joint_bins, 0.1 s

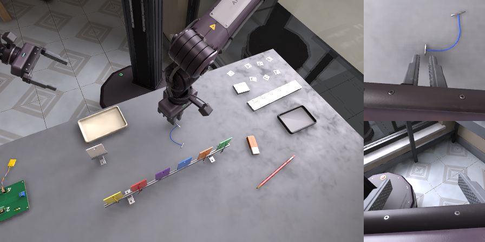R joints 68 34 -123 73 -14 47 -147, 410 -52 807, -30 80 -52, 93 36 1, 110. L joints 48 69 -73 92 -67 -14 -4, 410 393 825, -1 -1 -100, 93 -37 0, 15. Torso joints 801. Camera 749 499 1410, -50 -12 -86, -38 92 9

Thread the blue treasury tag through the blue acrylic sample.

128 128 128 128 128 128 128 255 128 128 128 128 128 128 128 35 128
